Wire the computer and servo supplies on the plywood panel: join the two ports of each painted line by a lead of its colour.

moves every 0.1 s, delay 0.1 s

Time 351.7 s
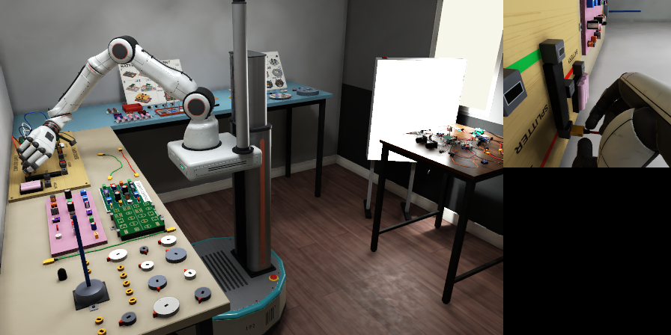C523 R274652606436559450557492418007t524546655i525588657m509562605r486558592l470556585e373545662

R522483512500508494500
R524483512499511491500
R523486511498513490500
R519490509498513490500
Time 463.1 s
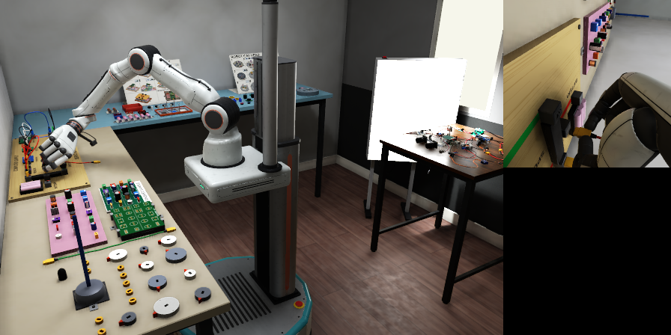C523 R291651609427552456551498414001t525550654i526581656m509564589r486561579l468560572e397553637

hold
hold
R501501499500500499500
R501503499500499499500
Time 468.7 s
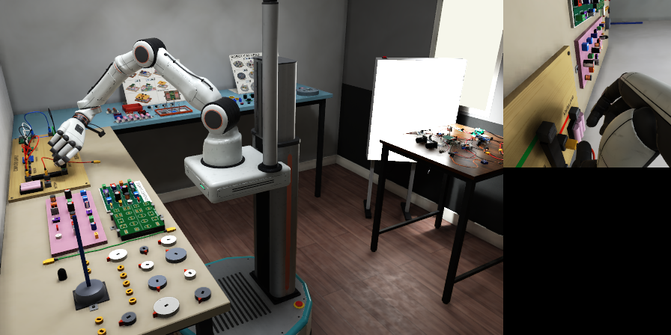C523 R305645617440569460552495415014t525542655i524592657m509562604r486557592l469557580e404545638

R524477516508499483500m500500502r500500503l500500502
R521482521508499483500l500500502
R518486526508499483500l500500502
R515492530509500483500
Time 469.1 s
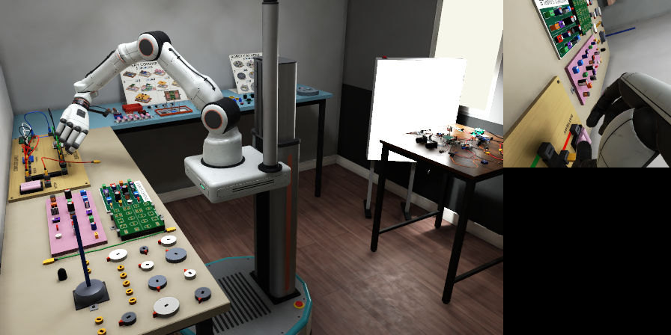C523 R313639626457584468551494414013t524542655i524592657m509561605r486558594l469557582e407541637

R511498531509501484500l501499501
R508502533510501484500l501499501
R506505535510501484500l501499501
R504508535510501485500l501499501
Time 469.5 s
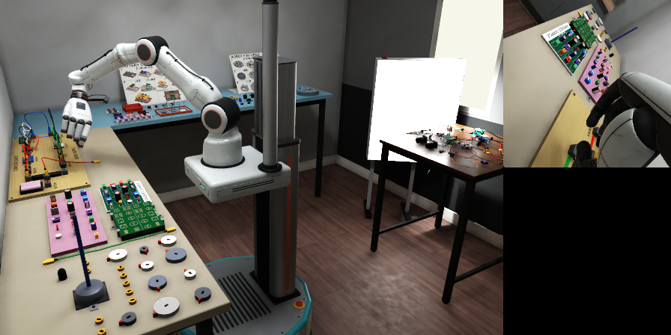C523 R318640643480596483548494413013t524542655i524592657m509561605r486557594l470556584e403548641

R503511534511501485500
R503516531510501487500l500500501
R504521525508501490500
R504524518506501492500
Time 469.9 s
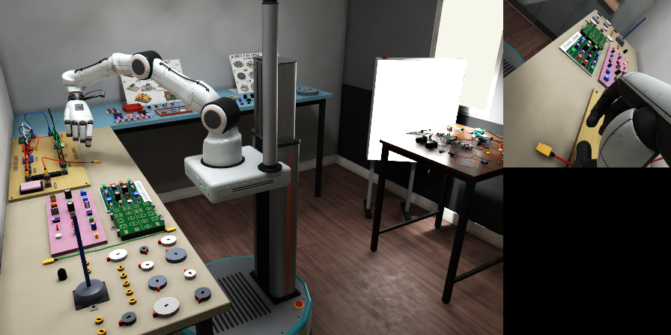C523 R320647655496600494546497411013t524542655i524592657m509561605r486557594l470555585e395563645

R502523508
R501517502502500498500
hold
R501500499
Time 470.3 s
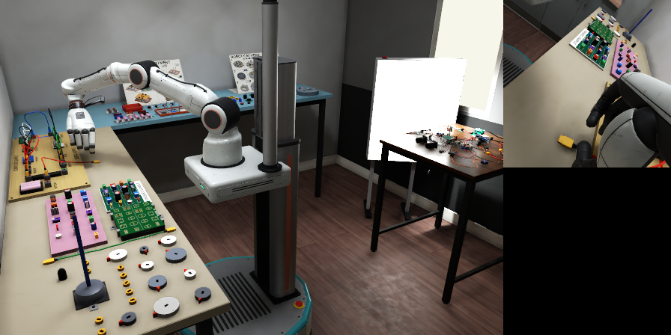C523 R321654658501600497546497411013t524542655i524592657m509561605r486557594l470555585e393569646

hold
hold
R502508501500499501500
R503517502
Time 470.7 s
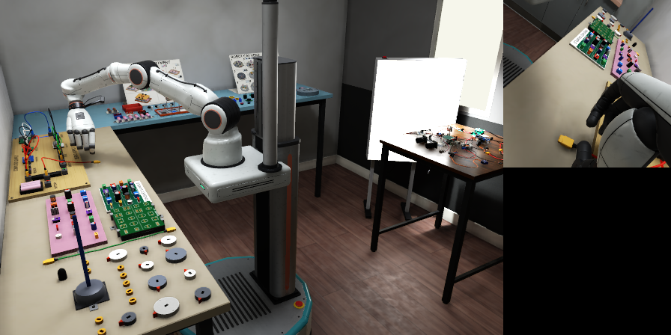C523 R321655658500600498546498411013t524542655i524592657m509561605r486557594l470555585e393569646

R504523502499498500500
R503521501499498501500
R502518500
R501513500
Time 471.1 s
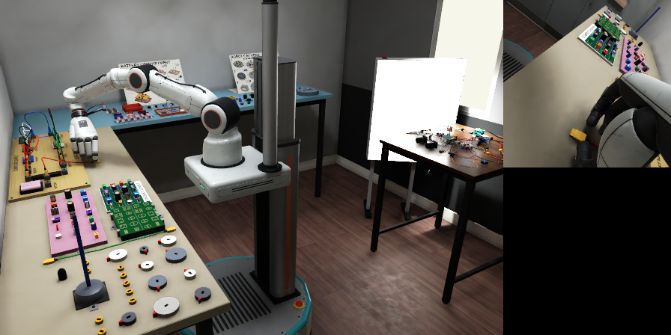C523 R321666659500600496548497412013t524542655i524592657m509561605r486557594l470555585e392573647

R501506499
hold
hold
R501499500
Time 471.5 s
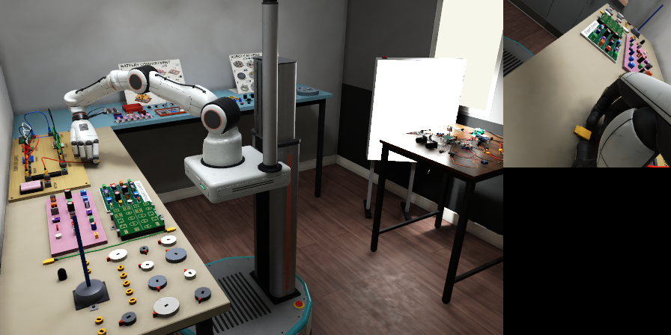C523 R321667659500600497548497412013t524542655i524592657m509561605r486557594l470555585e391574647

Rt500502500i500497500
Rt500505500i501495500
Ri501494500
Ri501494500
Rt500502500i500494500
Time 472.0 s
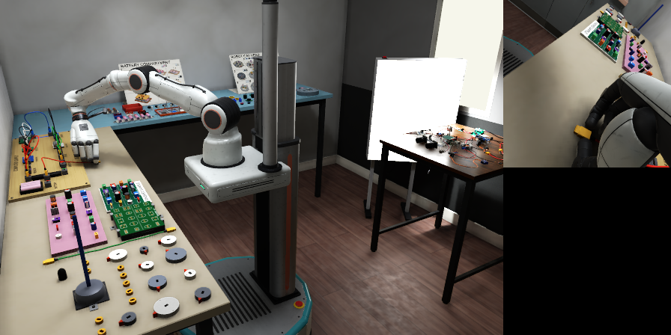C523 R321667659500600497548497412006t525547655i525586657m509561605r486557594l470555585e391574647

Rt500502500i500494500
Rt500503500i501494500
Rt500500499i500498499
Rt500502498i500497498m500500498r500500498l501500498
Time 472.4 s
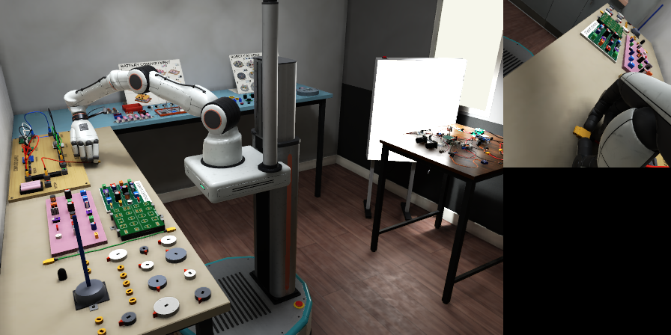C523 R321667659500600497548497412003t524547655i526582657m509561605r486557594l470555585e391574647

Rt501505497i501495496m500500495r500500496l501501496
Rt501506497r500500496
R501495500t501507497i501493497m500500495r500500496l501501496
R501492500i501494498m500500496r500500496l501501496
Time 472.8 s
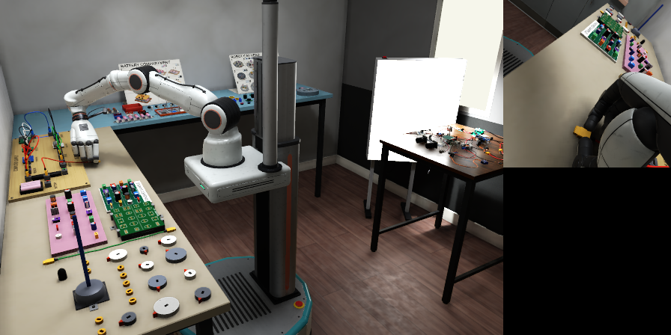C523 R321666659500600497548497412001t525548654i526581656m509562600r486557590l470556581e391573647

R501488499m500500496r500500496
R501486499m500500496r500501496l500501497
R501490499m500500496r500501496l500501497
Rt501506498m500500496r500501496l500501497
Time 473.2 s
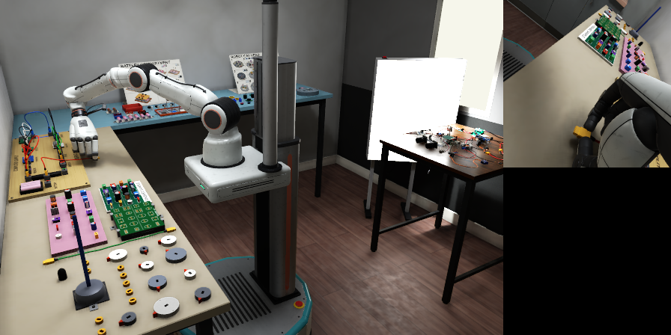C523 R321662659499600497548497412001t525549654i526581657m509562594r486558585l470558576e392571647

Rm500501496r499501496l500501497
hold
R502498498m500502498r499502498l500501498
R503494490
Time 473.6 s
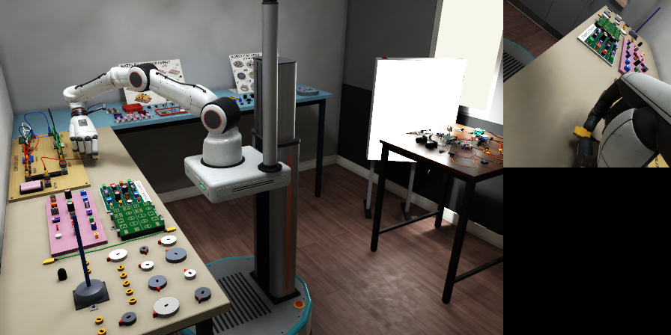C523 R321662658500600497548497412002t525548654i526581657m509563590r486559581l469559573e392571647

R503490480500499501500
R504486471497499504500m500500499r500502499
R506487467493499507500
R508497465492500510500
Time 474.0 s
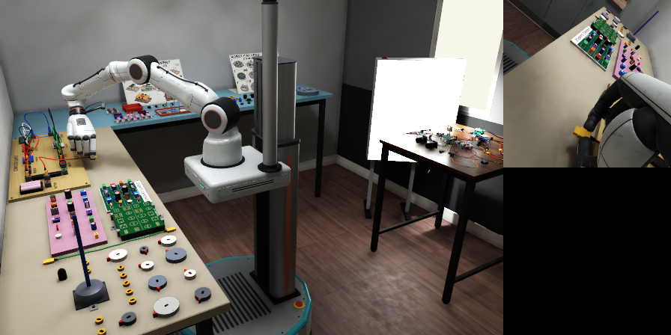C523 R323657647494600492549496413002t525548654i526581657m509564589r486561580l469560572e396559642

R508509465493502512500
R507513467495503510500
R506512473497502507500
R504513484
